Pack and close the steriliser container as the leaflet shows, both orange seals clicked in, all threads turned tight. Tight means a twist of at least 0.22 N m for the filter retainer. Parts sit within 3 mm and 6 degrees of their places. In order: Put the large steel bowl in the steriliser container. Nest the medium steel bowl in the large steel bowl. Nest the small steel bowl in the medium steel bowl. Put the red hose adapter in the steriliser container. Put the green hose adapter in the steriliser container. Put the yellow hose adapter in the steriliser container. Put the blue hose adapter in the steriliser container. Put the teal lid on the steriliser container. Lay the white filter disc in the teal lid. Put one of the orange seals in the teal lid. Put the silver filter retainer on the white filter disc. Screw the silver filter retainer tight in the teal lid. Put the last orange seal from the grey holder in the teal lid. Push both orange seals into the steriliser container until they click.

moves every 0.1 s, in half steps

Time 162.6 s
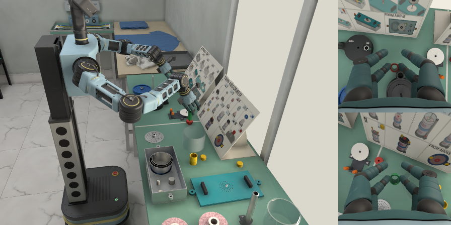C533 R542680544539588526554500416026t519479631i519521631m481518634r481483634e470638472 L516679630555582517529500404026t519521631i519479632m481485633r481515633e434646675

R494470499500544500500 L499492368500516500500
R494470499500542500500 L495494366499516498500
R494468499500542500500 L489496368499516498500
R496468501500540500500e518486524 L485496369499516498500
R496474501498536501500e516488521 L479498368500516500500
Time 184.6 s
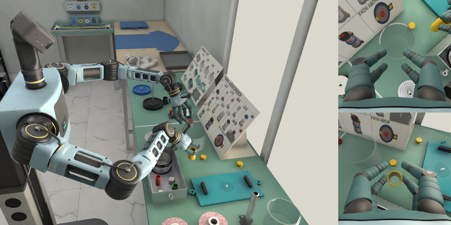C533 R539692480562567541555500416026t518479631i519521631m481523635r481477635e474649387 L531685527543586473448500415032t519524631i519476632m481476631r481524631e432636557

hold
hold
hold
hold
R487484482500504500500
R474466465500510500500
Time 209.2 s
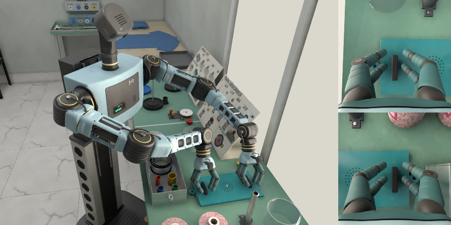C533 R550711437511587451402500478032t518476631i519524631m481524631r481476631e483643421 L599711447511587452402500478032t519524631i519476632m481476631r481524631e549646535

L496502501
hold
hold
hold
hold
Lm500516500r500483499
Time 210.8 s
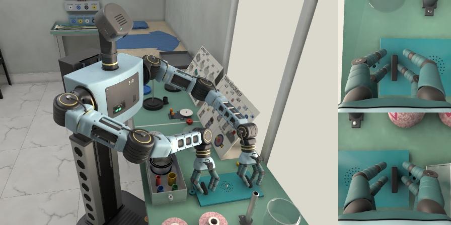C533 R550711437511587451402500478032t518476631i519524631m481521632r481479632e483643421 L599711447511587451402500478032t519524631i519476632m481488631r481512631e549646535

Rm500478494r500522494
Rm500484493r500518492
Rm500475487r500525487
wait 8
R496474498 L497474500
R496450498 L496450501
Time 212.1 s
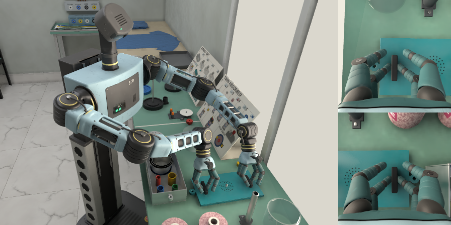C533 R550709437511587451402500478032t518476631i519524631m481512631r481488631e483643421 L599709447511587451402500478032t519524631i519476632m481488631r481512631e549646535

R498424494500494500500 L496422505500496500500
R497410490500488500500 L493408510500490500500
R496398481500482500500 L488396511500482500500
R487398470500478500500 L476398508500478500500
R469418451500476500500 L452416493500474500500
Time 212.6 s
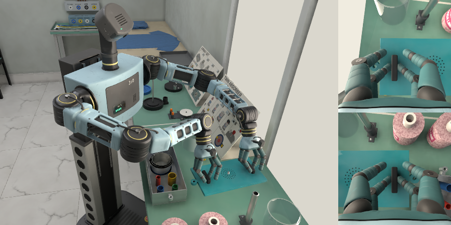C533 R549689433517587453406500467032t518476631i519524631m481512631r481487631e482633412 L597689449516587453405500468032t519524631i519476632m481488631r481512631e551638542

R447442432500474500500 L430442477500474500500
R429468418501474502500 L410466460500474500500
R419482411501476502500 L401480451500476500500
R416490411501478502500 L395488449500476500500
R416494411498478501500 L395490449500476500500
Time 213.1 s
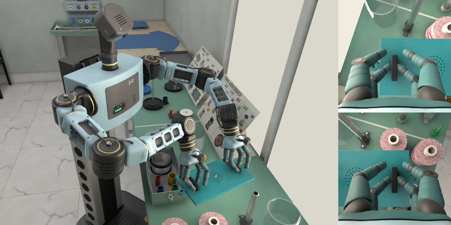C533 R534683415526587457414501449032t518476631i519524631m481512631r481488631e465628389 L578683440526587457414500450032t519524631i519476632m481488631r481512631e552635541

R417494412498476501500 L393492450500476500500
R418494414498476501500 L395492449500476500500
R418492414501476502500 L395492449500476500500
R418494414501476502500 L393490447500476500500
R419494415501476502500 L392490448500476500500
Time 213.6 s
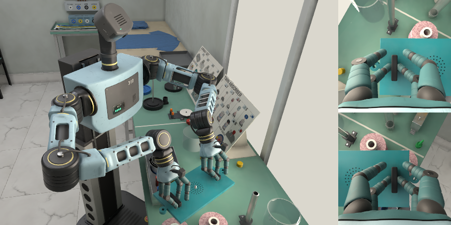C533 R517682396533587463425501434032t518476631i519524631m481512631r481488631e438626375 L555682428533586462424501434032t519524631i519476632m481488631r481512631e550635527

R421492417500478500500 L392490448498476501500
R422492419500478500500 L392492448500476503500
R422492419498476501500 L392492448500476503500
R423492420498476501500 L392492448500476500500
R425490423498478501500 L393492450500476500500
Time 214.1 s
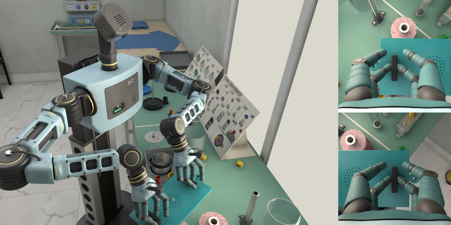C533 R501681379539587469437500422032t518476631i519524631m481512631r481488631e407624374 L533681417539587469437500423032t519524631i519476632m481488631r481512631e542636506

R435490433500480500500 L405492456500480500500
R449492448500484500500 L425492466500484500500
R468494471 L456494481
R486496488498496501500 L481496494
hold
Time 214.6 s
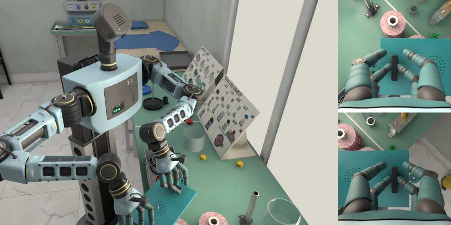C533 R491679368542587473446500416032t518476631i519524631m481512631r481487631e392623379 L519680410542587473446501416032t519524631i519476632m481488631r481512631e532635493

L501498504498500501500
hold
hold
B498498506
R498498504 B493494516
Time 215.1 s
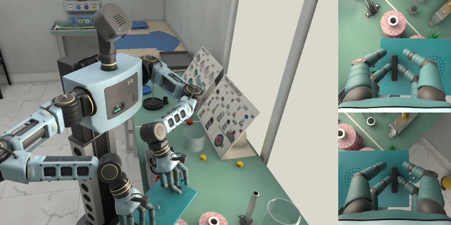C533 R492680368542587474447500415032t518476631i519524631m481512631r481487631e392623379 L519680411542587473447500415032t519524631i519476632m481488631r481512631e532635493

B488490529
B484487540
B481483549
B478480558
B475477566
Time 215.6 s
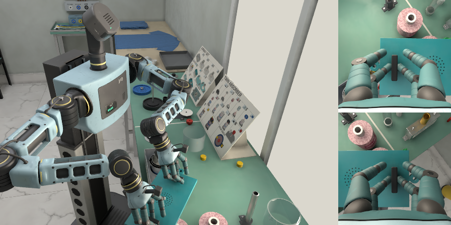C533 R501680377546587481462500407032t518476631i519524631m481512631r481487631e400623371 L521680424546587481462500407032t519524631i519476632m481488631r481512631e520635506

B472475572
B471473576
B470473579
B470472579
B470473578
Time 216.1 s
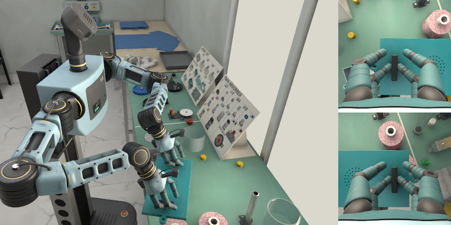C533 R513680395550587495490500401032t518476631i519524631m481512631r481487631e418623361 L518680446549587495490500401032t519524631i519476632m481488631r481512631e495635524

B472474575
B473476570
B476478563
B479481555
B482484546
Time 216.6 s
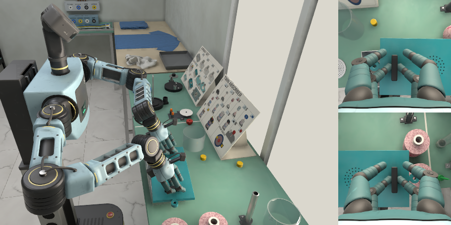C533 R518680412549587507514500401032t518476631i519524631m481512631r481487631e435623356 L512680462549587507514500401032t519524631i519476632m481488631r481512631e469635533

B486488536
B490492524
B495496512
hold
hold
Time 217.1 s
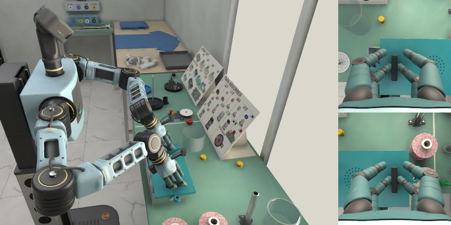C533 R519680417549587510520500402032t518476631i519524631m481512631r481487631e441623355 L510680466549587510520500402032t519524631i519476632m481488631r481512631e461635535

hold
hold
hold
R491508504 L491508504
R489522508 L486522508
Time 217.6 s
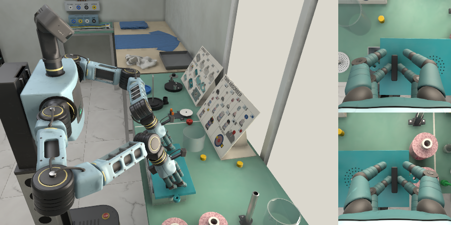C533 R519681417549587510520500402032t518476631i519524631m481512631r481487631e441623355 L509681466549587510520500402032t519524631i519476632m481488631r481512631e461636535

R486530511 L484530512
R487526510500498500500 L486528511500498500500
R490516507 L488518507
R492506503
hold
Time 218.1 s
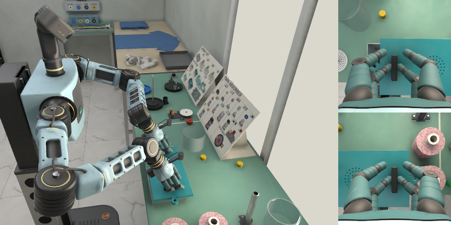C533 R517685418549587510521500402032t518476631i519524631m481512631r481487631e441624355 L507686468549587510521500402032t519524631i519476632m481488631r481512631e460638536

hold
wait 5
R498498504 L496498505
hold
hold
R497496502 L498496504
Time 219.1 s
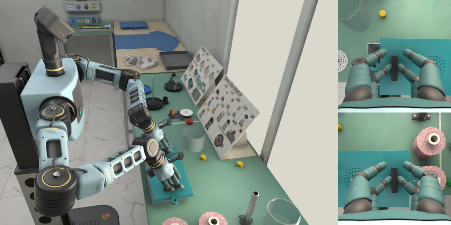C533 R517686419549587510521500402032t518476631i519524631m481512631r481487631e441624355 L507686468549587510521500402032t519524631i519476632m481488631r481512631e460638537

hold
hold
R492502523 L492502523
R487506547 L487506547
R484510569 L484512569
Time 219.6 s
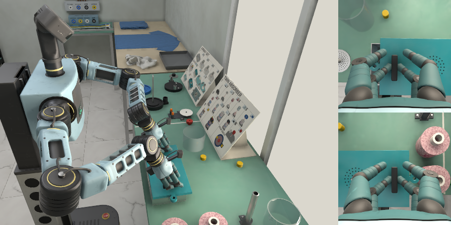C533 R516686423549587510520500402032t518476631i519524631m481512631r481487631e444625356 L506686473549587510521500402032t519524631i519476632m481488631r481512631e460639540

R483512575 L483514575
R484520559 L485520561
R487526537 L490526537
R491526514 L494524515
R495518504 L495518504
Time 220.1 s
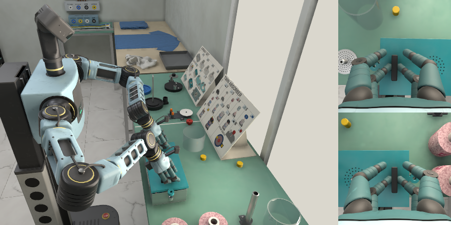C533 R514692433549587510520500402032t518476631i519524631m481512631r481487631e452627361 L504691482549587510520500402032t519524631i519476632m481488631r481512631e458641551

R498510501 L497510502
R497506502 L497508502
R497504502 L498506504
R497504502 L497506502
R498506501 L496506501
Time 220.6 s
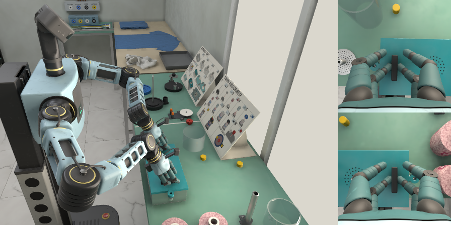C533 R514694433549587510520500402032t518476631i519524631m481512631r481487631e453628361 L504694482549587510521500402032t519524631i519476632m481488631r481512631e458642551

R497508500 L496508501
R497510500 L497510502
R496512501 L497512502
R498516501 L498516501
R498518501 L498518501
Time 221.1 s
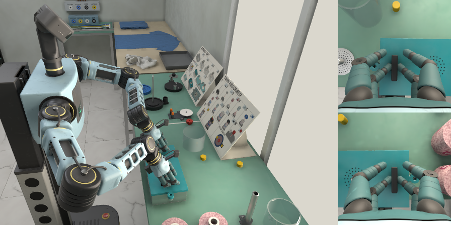C533 R514696433549587510520500402032t518476631i519524631m481512631r481488631e453629362 L504696482549587510521500402032t519524631i519476632m481488631r481512631e457643551

R498514501 L498514501
hold
R500508500 L501508502
R500504500 L501504502
R500500500 L501502502
